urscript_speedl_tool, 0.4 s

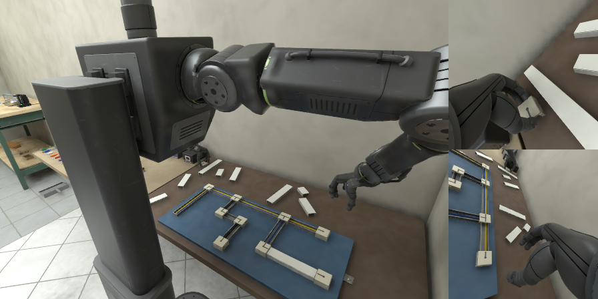R 327 440 555, 0 100 0, -23 0 97, 50, tips 13 8 104, 20 71 105, 5 71 106, -8 34 56, -18 33 50. L -141 570 1090, 0 100 0, -65 0 -76, 31, tips 13 -16 104, 20 -60 105, 5 -60 105, -8 -34 52, -17 -33 47. Base. Camera 580, -2 42 91, 100 5 0

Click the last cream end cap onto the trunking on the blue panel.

speedl(in_tool([0.000, 0.000, 0.000, 0.00, 0.00, 0.00]), a=5) # right
rq_move(97) # right
set_thumb([0.000, 0.000, 0.000]) # right
set_index([0.000, 0.000, 0.000]) # right
set_middle([0.000, 0.000, 0.000]) # right
set_ring([0.000, 0.000, 0.000]) # right
set_little([0.000, 0.000, 0.000]) # right
speedl(in_tool([0.001, 0.001, -0.055, 0.00, 0.00, 0.01]), a=5) # left
rq_move(205) # left
set_thumb([0.000, 0.000, 0.000]) # left
set_index([0.000, 0.000, 0.000]) # left
set_middle([0.000, 0.000, 0.000]) # left
set_ring([0.000, 0.000, -0.003]) # left
set_little([-0.001, 0.001, -0.004]) # left
set_base([0.000, 0.000, 0.000])
